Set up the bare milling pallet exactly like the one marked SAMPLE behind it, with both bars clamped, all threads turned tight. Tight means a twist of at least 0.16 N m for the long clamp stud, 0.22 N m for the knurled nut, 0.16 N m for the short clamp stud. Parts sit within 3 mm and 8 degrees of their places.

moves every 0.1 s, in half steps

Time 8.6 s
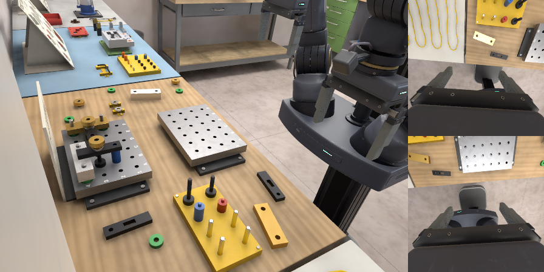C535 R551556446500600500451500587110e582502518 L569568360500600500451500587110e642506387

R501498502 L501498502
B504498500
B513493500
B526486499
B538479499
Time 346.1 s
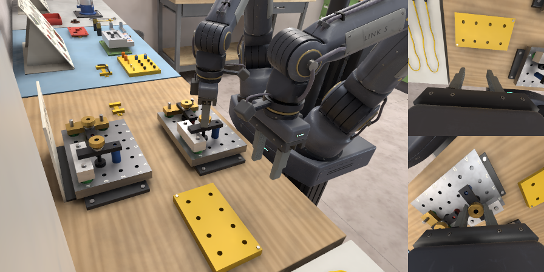C535 R508606425500600500488500401033e536504484 L539592364500600500452500588050e608505388

R501500502500614500500
R501500502500612502500
R500500502500612502500e538502478
R500500502500612500500
R500500502500610500500e542508473
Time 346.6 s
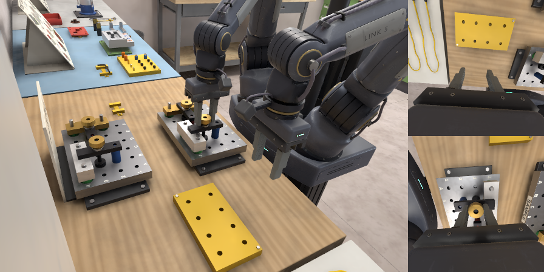C535 R508606425500600500409500459033e546504478 L539592364500600500452500588050e608505388

R500500502500610502500
R500500502500612502500
R500500502500614500500e544514470
R500500502500612500500
R500500502500612502500
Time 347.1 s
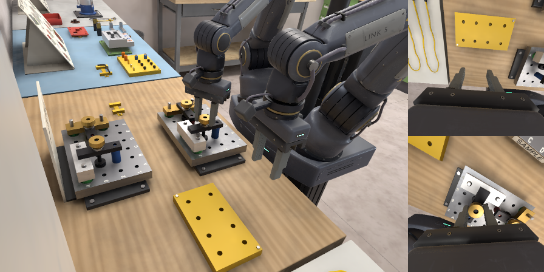C535 R509606425500600500417500556033e557507471 L539592364500600500452500588050e608505388

R500500502500614502500e546522464
R500500502500612500500
R500500502502614500500
R500500502502612500500e544534463
R500500502500612500500
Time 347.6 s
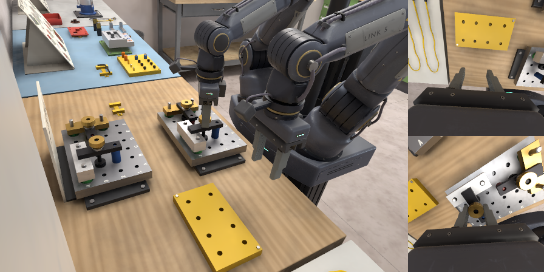C535 R509606425501600500505500600033e568514462 L539592364500600500452500588050e608505388

R500498502501612502500
R500498502502610500500e538540462
R500500502500612500500
R500500502500614500500
R500500502500616500500e529546464
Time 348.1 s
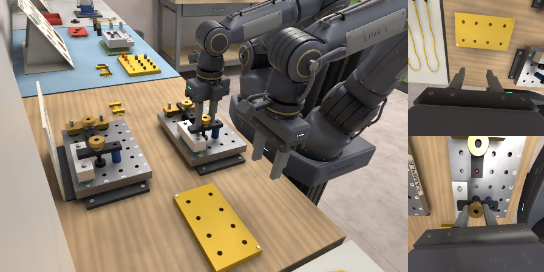C535 R509606425500600500587500549033e577524454 L539592364500600500452500588050e608505388

R500500502500614500500
R500500502500616500500
R500500502500590500500e516538475
R500498502500548500500
R500498502500516500500
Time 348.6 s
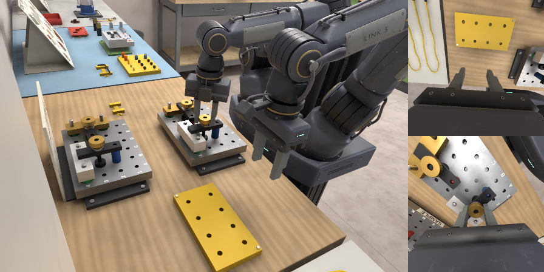C535 R508606425500600500598500482033e582533447 L539592364500600500452500588050e608505388

hold
hold
R501500502500502500510
R501500502500502500509
hold
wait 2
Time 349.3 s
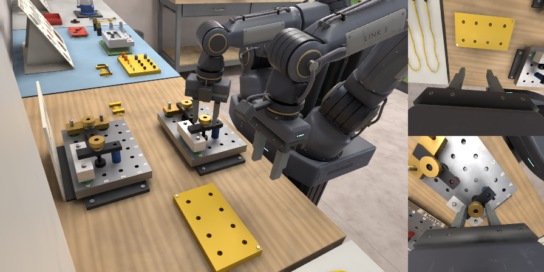C535 R508606424500600500598500480042e582533447 L539592364500600500452500588050e608505388

R501498504
R501490504
R501474504
R499470504e496478517
Re485458529
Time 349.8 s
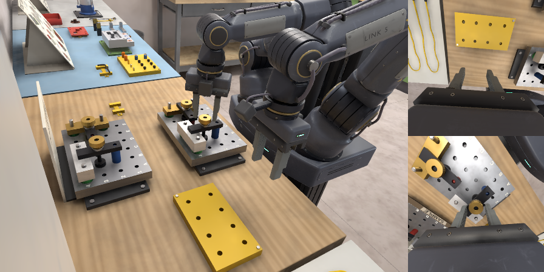C535 R508602425500600500598500480042e582531449 L539592364500600500452500588050e608505388

Re474446539
Re469444544
R501498502e464446545
Re462450544
R501498502e458454543
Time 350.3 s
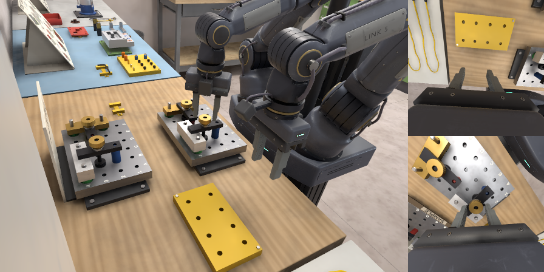C535 R508602425500600500598500480042e573517460 L539592364500600500452500588050e608505388

R502488507500498500518e461458548
R508460516500488500500e476458558
R514436528500478500500e496462567
R523426541500468500500e508464576
R526430545500462500500e507466582
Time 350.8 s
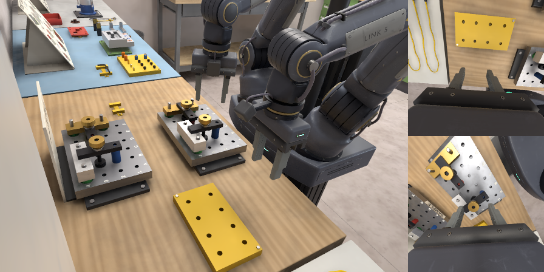C535 R512589431500600500600500498060e569507476 L539592364500600500452500588050e608505388

R522438545500464500500
R518448537500470500500
R516462529502478500500
R512476519502486500500
R506488510500492500500
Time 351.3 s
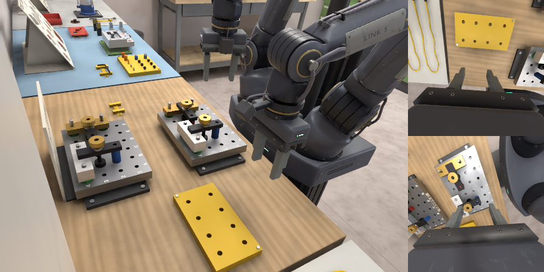C535 R516579438500600500598500519060e569502491 L539592364500600500452500588050e608505388

hold
hold
hold
hold
hold
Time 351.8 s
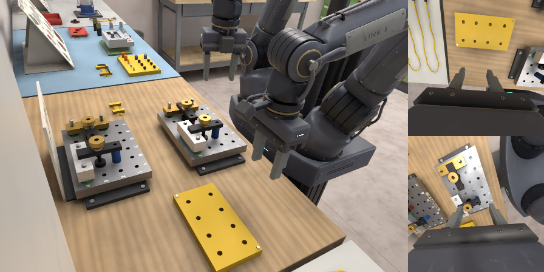C535 R516579438500600500598500520060e569501492 L539592364500600500452500588050e608505388

hold
hold
hold
hold
hold
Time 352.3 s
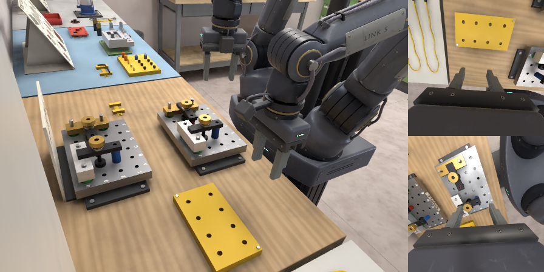C535 R515579438500600500598500520060e569501492 L539592364500600500452500588050e608505388

done
